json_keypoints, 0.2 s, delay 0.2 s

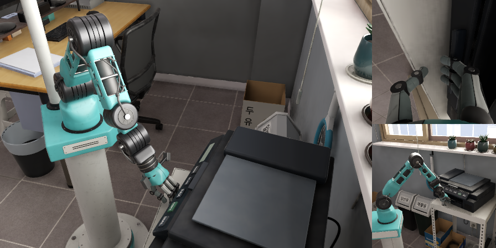R 196 -503 31, 30 -36 -89, 59 -66 46, 20, tips 0 -18 122, 19 17 123, 0 17 124, -19 17 123. Camera -21 -1130 795, 33 74 -59, 92 -40 0
{"arm": {"points": [160.1, -459.9, 137.2, 183.7, -489.7, 21.7, 207.3, -516.1, 40.2], "thumb": [0.0, -17.6, 121.9], "index": [19.3, 17.4, 123.0], "middle": [0.0, 17.2, 123.6], "ring": [-19.3, 16.9, 123.1]}}

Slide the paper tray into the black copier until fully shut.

{"arm": {"points": [163.7, -463.8, 137.1, 186.8, -493.1, 21.2, 211.1, -520.4, 40.3], "thumb": [0.0, -18.0, 122.0], "index": [19.3, 18.9, 123.7], "middle": [0.0, 17.8, 123.9], "ring": [-19.3, 17.4, 123.0]}}
